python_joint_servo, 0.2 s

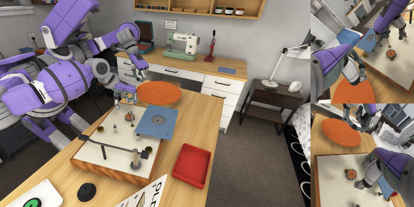R joints 136 56 -91 120 89 -62 23, 480 -105 1008, 0 -1 -100, 71 70 -1, 43, tips 15 7 124, 15 86 125, 6 44 75, -10 40 67. L joints 147 43 -94 119 84 -69 53, 486 50 1052, 1 0 -100, -88 47 0, 5, tips 17 -32 107, 18 -59 108, 6 -45 63, -10 -42 56. Torso joints 356. Base. Camera 741 -649 1423, -19 80 -56, 97 25 3
right.servo_j([2.380, 0.979, -1.583, 2.103, 1.559, -1.074, 0.403])
right.gripper.move(0.043)
right.move_thumb(0.015, 0.007, 0.124)
right.move_index(0.015, 0.086, 0.125)
right.move_middle(0.006, 0.044, 0.075)
right.move_ring(-0.010, 0.040, 0.067)
left.servo_j([2.562, 0.748, -1.639, 2.078, 1.457, -1.200, 0.925])
left.gripper.move(0.005)
left.move_thumb(0.017, -0.032, 0.107)
left.move_index(0.018, -0.059, 0.108)
left.move_middle(0.006, -0.045, 0.063)
left.move_ring(-0.010, -0.042, 0.056)
torso.move(0.356)
base.move(0.000, 0.000, 0.000)

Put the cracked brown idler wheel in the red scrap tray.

right.servo_j([2.309, 0.949, -1.614, 2.118, 1.446, -1.016, 0.463])
right.move_index(0.015, 0.087, 0.125)
left.servo_j([2.534, 0.842, -1.615, 2.078, 1.522, -1.162, 0.723])
left.gripper.move(0.000)
left.move_thumb(0.020, -0.049, 0.097)
left.move_index(0.022, -0.041, 0.097)
left.move_middle(0.006, -0.044, 0.063)
left.move_ring(-0.010, -0.042, 0.057)
